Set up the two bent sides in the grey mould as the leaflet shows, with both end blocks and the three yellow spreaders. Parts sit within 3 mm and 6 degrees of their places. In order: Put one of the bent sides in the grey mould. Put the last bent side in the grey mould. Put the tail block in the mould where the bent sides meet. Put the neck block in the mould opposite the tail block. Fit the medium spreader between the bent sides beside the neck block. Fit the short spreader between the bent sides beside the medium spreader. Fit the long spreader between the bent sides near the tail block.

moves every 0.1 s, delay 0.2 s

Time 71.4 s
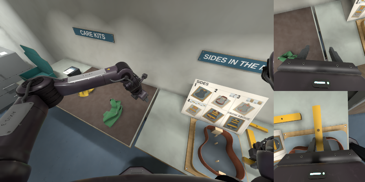C548 R643658268521597488450500413023e587530295 L509631353532590530569500427070e419563305

R478498545
R478499545500498500500
R479500544e472505511
R480501540501499500500e468514514
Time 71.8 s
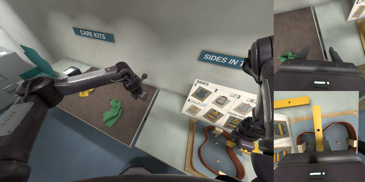C548 R634658288522597488452500412023e576528299 L510631353532590530569500427070e419563305

R481503536501499500500e468518513
R485505528500499500500e475518510
R489506521e483518507
R494508511e490515505
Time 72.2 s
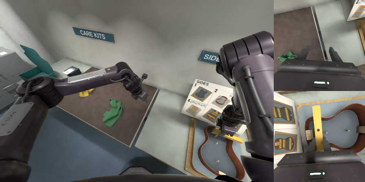C548 R627660304522597488453500412023e563534304 L510631353532590530569500427070e419563304

R498509502e496515504
R500505499
R499501499
hold
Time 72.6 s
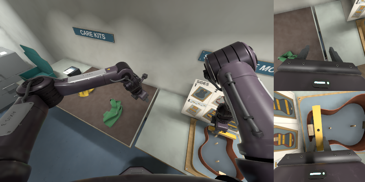C548 R626664307522597488453500412023e560539306 L510631353532590530569500427070e419563304

hold
hold
hold
R500498499
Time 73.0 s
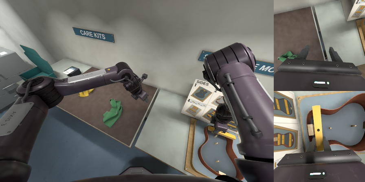C548 R626664307522597489453500412023e560539306 L510631353532590530569500427070e419563304

hold
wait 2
R500500498500499500500e499506501
R501502497e498510502
R500505498e498511502
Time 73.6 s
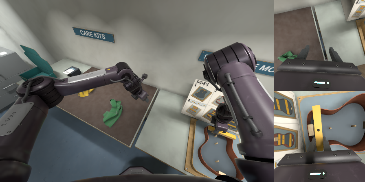C548 R626663307522597489454500411023e560540306 L510631353532590530569500427070e419563304

R499506499e498512502
R499508498e498514502
R499509499e498515502
R498512499e497519502
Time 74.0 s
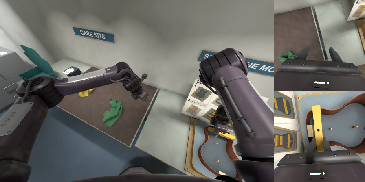C548 R627667307522597489454500411023e559544307 L510631353532590530569500427070e419563304

R498515499e497522502
R499516499e499521502
R500514499501500501500e501519501
R500512499e500517500
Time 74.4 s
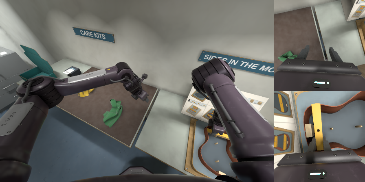C548 R627673307522597488454500411023e557553308 L510632353532590530569500427070e419563304

R499511498e500516500
R500511498e498515499
R500509499e498513499
Re499509499
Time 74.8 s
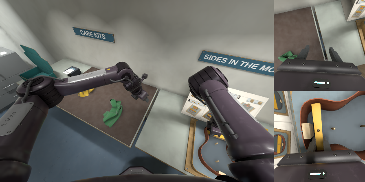C548 R627678307521597489454500411023e557559308 L510631353532590530569500427070e419563304

R500507498500500500500
hold
hold
R501503498500501501500
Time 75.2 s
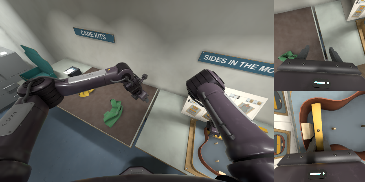C548 R627679308522597489454501411023e557561308 L510632354532590530569500427070e420563305

R501501498
R500500499500501501500
R499500499
R499500498
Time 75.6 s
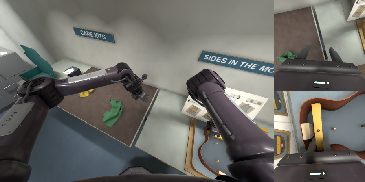C548 R627678307521597489453500412023e557560308 L510632353532590530569500427070e419563304

hold
R500501497
R501502497
hold
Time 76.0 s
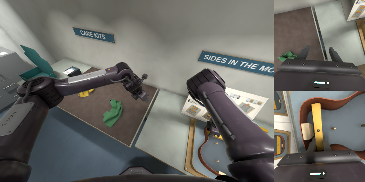C548 R627679307521597489453500412023e557560308 L510632353532590530569500427070e419563304

R500504498
R500505498
hold
R500506498
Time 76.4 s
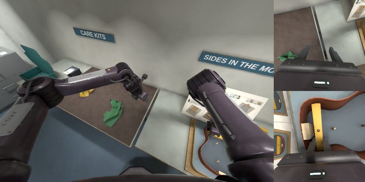C548 R627679307521597489453500412023e557561308 L510632353532590530569500427070e420563305

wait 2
R499502498500500500500
R499498498
R499496499501500502500
R498494499503500504500
